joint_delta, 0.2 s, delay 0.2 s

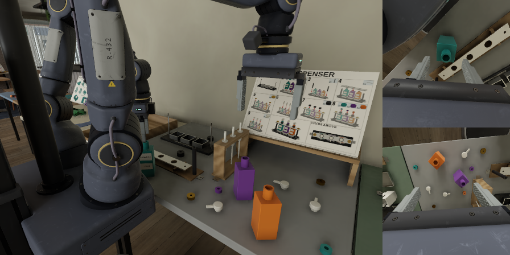R joints 33 -7 2 95 -17 81 -29, 298 -448 317, 0 0 -100, 0 100 0, 110. L joints -42 29 13 118 -23 52 24, 265 -34 166, 0 0 -100, 73 69 0, 66. Torso joints 515. Base. Camera -163 -608 444, 72 60 -35, 63 -77 -2

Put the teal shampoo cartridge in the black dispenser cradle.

L498523490511486468513500 B500500500
